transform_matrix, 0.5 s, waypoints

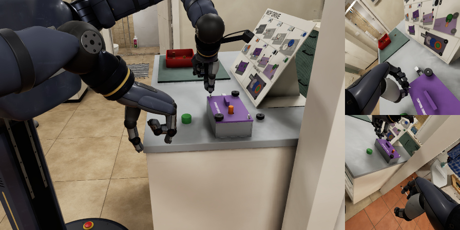R 452 -107 1006, 0 0 -100, 69 72 0, 27, tips 15 17 124, 15 75 125, 6 43 74, -10 41 66, -21 39 59. L 461 293 968, 0 0 -100, 35 -94 0, 15, tips 15 -30 124, 24 -61 125, 6 -59 125, -10 -43 56, -22 -42 51. Base. Camera 656 -509 1286, -34 83 -45, 93 36 -4
right matrix: -0.721 0.693 0.003 0.452 0.693 0.721 -0.001 -0.107 -0.003 0.001 -1.000 1.006; gripper: 0.027; thumb: 0.015 0.017 0.124; index: 0.015 0.075 0.125; middle: 0.006 0.043 0.074; ring: -0.010 0.041 0.066; little: -0.021 0.039 0.059
left matrix: 0.938 0.346 0.002 0.461 0.346 -0.938 -0.003 0.293 0.001 0.003 -1.000 0.968; gripper: 0.015; thumb: 0.015 -0.030 0.124; index: 0.024 -0.061 0.125; middle: 0.006 -0.059 0.125; ring: -0.010 -0.043 0.056; little: -0.022 -0.042 0.051
base: 0.000 0.000 0.000

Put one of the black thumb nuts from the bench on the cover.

right matrix: -0.721 0.693 0.003 0.451 0.693 0.721 -0.001 -0.107 -0.003 0.001 -1.000 1.006; thumb: 0.015 0.018 0.124; middle: 0.006 0.043 0.073; little: -0.021 0.038 0.059
left matrix: 0.938 0.346 0.003 0.461 0.346 -0.938 -0.003 0.293 0.002 0.004 -1.000 0.957; gripper: 0.000; thumb: 0.017 -0.046 0.119; index: 0.022 -0.052 0.122; middle: 0.006 -0.052 0.122
